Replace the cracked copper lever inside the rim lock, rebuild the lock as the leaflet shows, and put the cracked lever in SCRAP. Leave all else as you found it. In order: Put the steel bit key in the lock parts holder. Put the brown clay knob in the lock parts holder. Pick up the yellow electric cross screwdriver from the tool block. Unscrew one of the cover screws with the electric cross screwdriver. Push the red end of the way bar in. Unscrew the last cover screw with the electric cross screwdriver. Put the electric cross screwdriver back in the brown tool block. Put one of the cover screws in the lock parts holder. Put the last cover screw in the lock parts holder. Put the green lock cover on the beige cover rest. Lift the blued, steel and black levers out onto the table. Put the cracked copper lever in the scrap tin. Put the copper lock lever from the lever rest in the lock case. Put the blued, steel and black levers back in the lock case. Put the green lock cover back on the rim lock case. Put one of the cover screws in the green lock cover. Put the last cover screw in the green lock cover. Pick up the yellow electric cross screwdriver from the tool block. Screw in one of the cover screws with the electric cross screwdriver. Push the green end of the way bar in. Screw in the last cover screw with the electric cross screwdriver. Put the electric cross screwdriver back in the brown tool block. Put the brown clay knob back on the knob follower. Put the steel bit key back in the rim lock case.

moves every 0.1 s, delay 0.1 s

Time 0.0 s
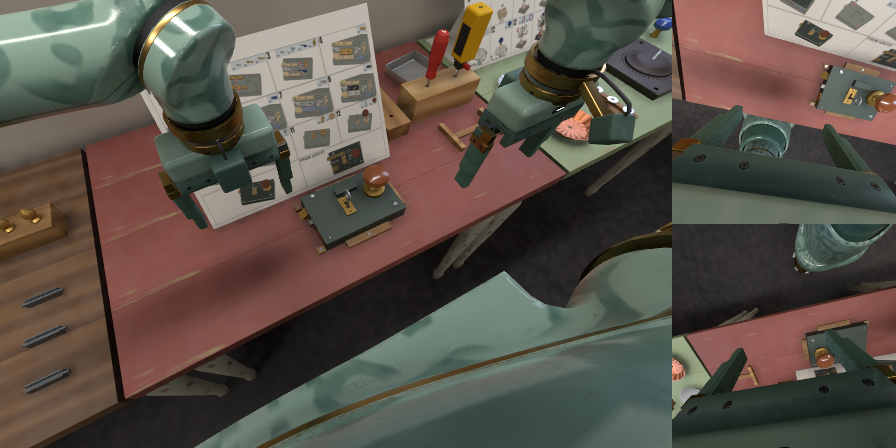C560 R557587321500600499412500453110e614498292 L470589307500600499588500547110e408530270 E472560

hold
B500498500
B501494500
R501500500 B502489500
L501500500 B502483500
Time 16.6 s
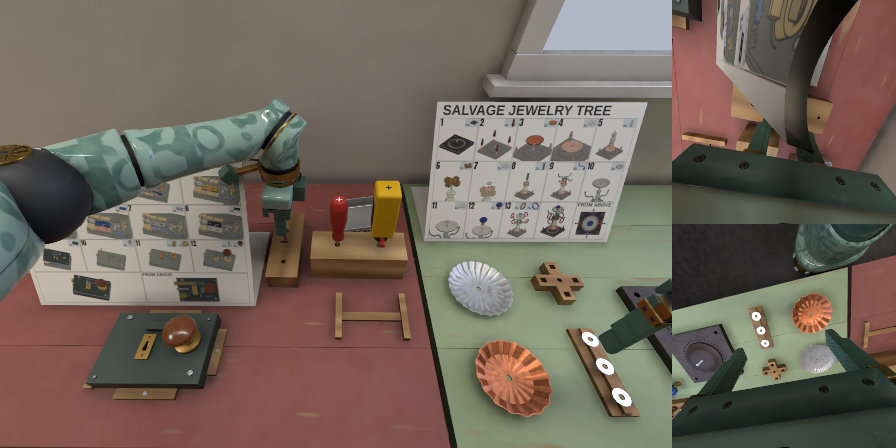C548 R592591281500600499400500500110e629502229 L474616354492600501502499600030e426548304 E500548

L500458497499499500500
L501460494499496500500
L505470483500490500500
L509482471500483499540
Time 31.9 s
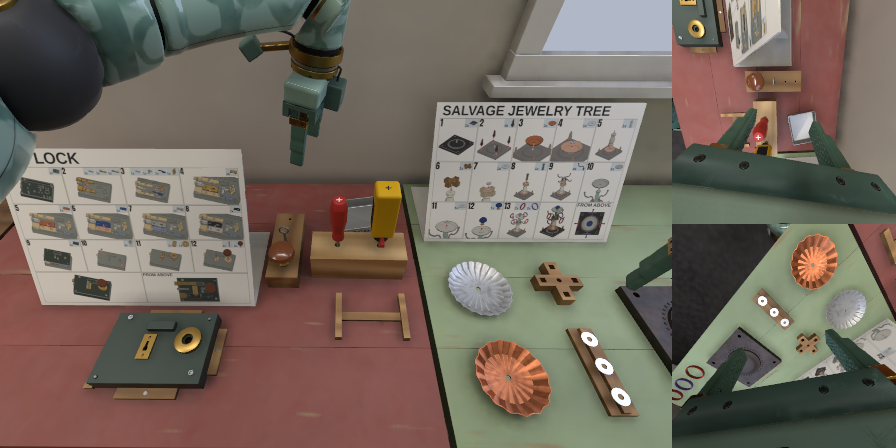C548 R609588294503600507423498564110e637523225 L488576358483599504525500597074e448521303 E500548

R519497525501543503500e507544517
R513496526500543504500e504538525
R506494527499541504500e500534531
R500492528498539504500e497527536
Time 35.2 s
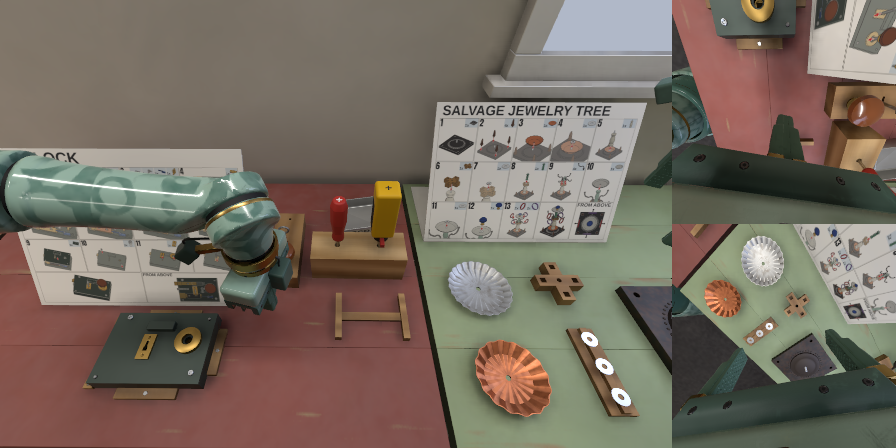C548 R610578321500600500541500591110e633544256 L474617309500600500525500597000e404546297 E500548

B499513522
R497498500 B498523538
B496531552
B495536562
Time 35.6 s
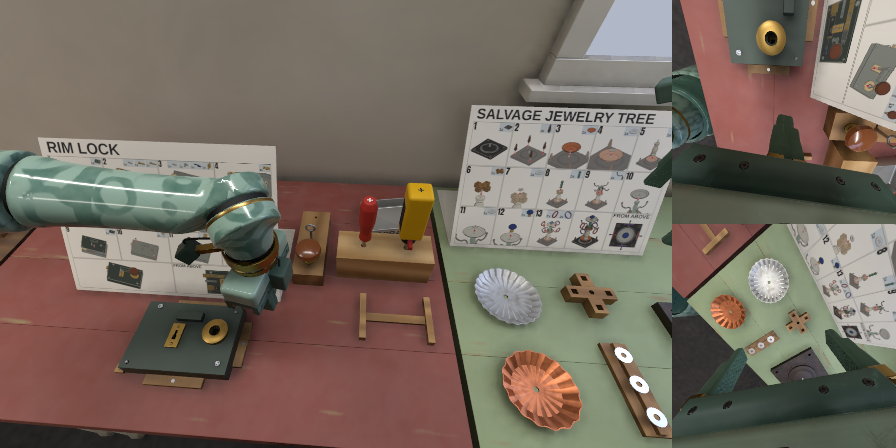C548 R609578321500600500541500591110e635544253 L473617309500600500525500597000e407546299 E500548

B495540569
B495542571
B494540569
B495536562
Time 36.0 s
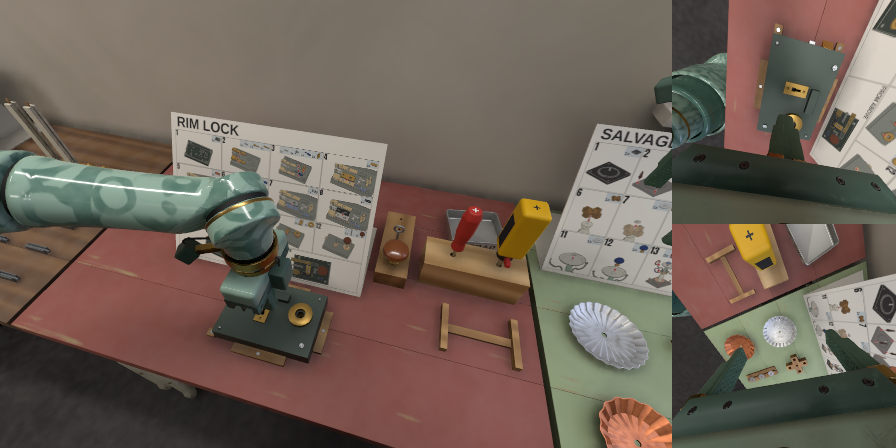C548 R610578321500600500541500591110e636544252 L474617309500600499525500597000e408546299 E500548

B497531551
L502499499 B498523538
B499513523
hold
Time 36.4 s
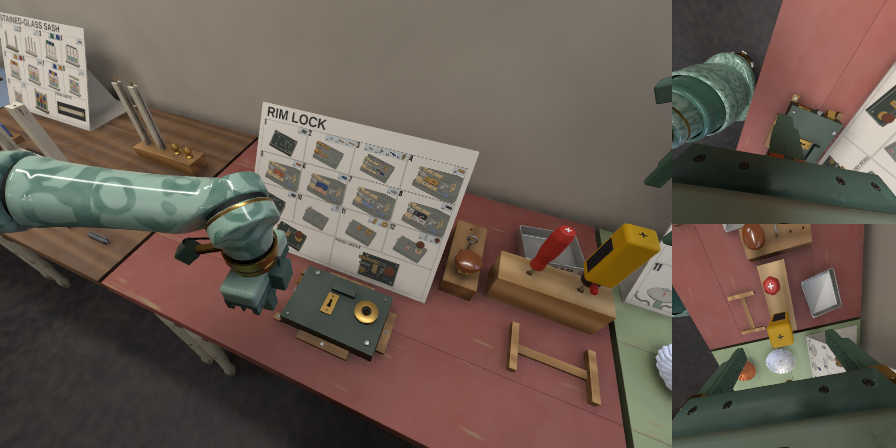C548 R610577321501600500541500591110e634544256 L474617309501600500525500597000e405546297 E500548

hold
hold
hold
hold
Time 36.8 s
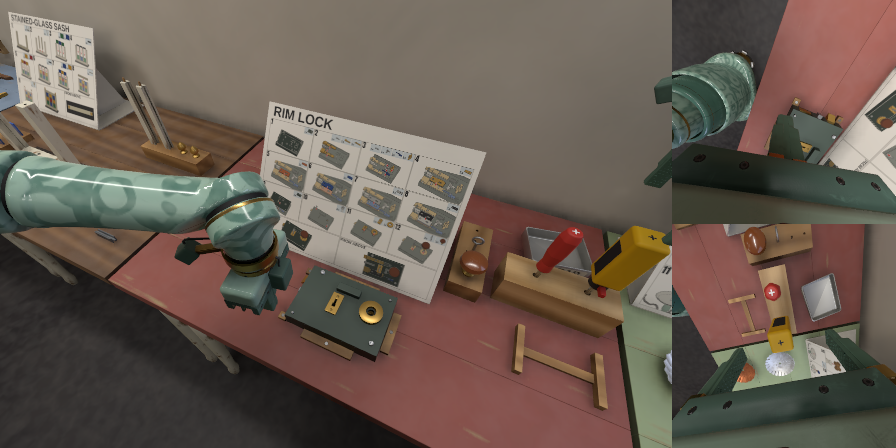C548 R610577321500600500541500591110e633544256 L474617309500600500525500597000e404546297 E500548

hold
hold
hold
hold
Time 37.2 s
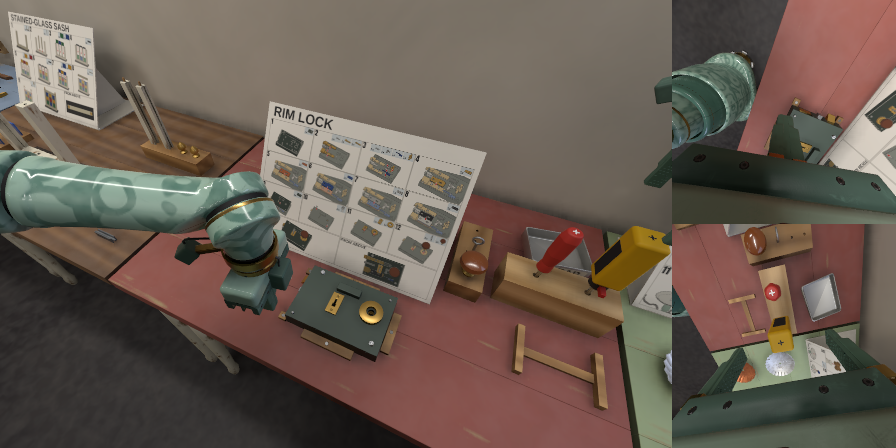C548 R610577321500600500541500591110e633544256 L474617309500600500525500597000e404546297 E500548

R502501497
R505504495500501500464
R508508491500502500500
R509511489500502500500
R508509491500502500500
